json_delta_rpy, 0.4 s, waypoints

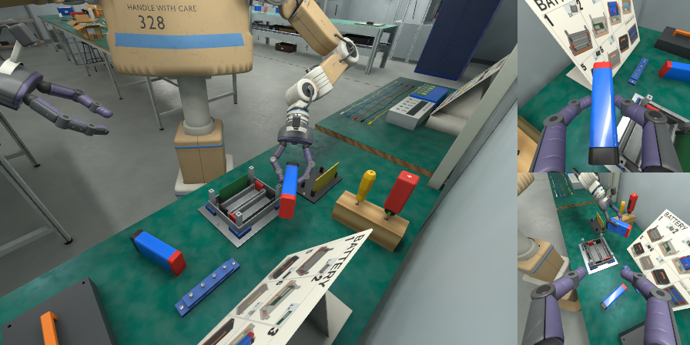R 444 -100 382, -19 74 -64, 97 25 0, 51, tips 0 -34 146, 0 33 147. L 424 277 196, 74 -22 -64, -28 -96 0, 28, tips 0 21 146, 0 -23 146. Base. Camera 861 142 578, -77 9 -63, 11 99 2

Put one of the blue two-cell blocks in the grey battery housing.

{"right": {"position": {"x": 0.1, "y": -0.2, "z": 0.3}, "thumb": {"thumb_x": 0.0, "thumb_y": 0.1, "thumb_z": -0.2}, "index": {"index_x": 0.0, "index_y": 0.2, "index_z": -0.1}}, "left": {"position": {"x": -51.9, "y": -65.4, "z": -8.2}, "rotation": {"roll": -0.2, "pitch": -0.2, "yaw": -25.7}, "grip": 0.11, "thumb": {"thumb_x": 0.0, "thumb_y": -29.7, "thumb_z": -14.4}, "index": {"index_x": 0.0, "index_y": 41.2, "index_z": -22.0}}, "base": {"forward": 0.1, "left": -0.1, "turn_left": 0.0}}
